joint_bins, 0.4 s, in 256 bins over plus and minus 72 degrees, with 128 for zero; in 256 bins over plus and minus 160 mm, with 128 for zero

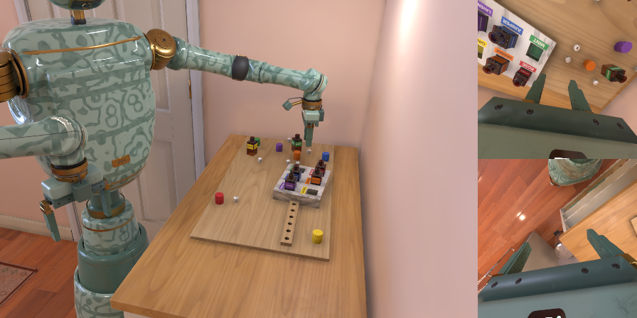R joints 84 57 -93 129 -133 102 -139, 345 -224 1028, 0 0 -100, 0 100 0, 110. L joints 44 67 -37 72 107 -110 70, 435 568 994, 0 1 -100, -61 79 1, 45. Torso joints 422. Base. Camera 1047 -494 1526, -59 67 -45, 75 66 0

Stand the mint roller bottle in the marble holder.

128 128 128 128 128 128 128 255 100 153 131 125 141 156 119 105 128 128 128 128
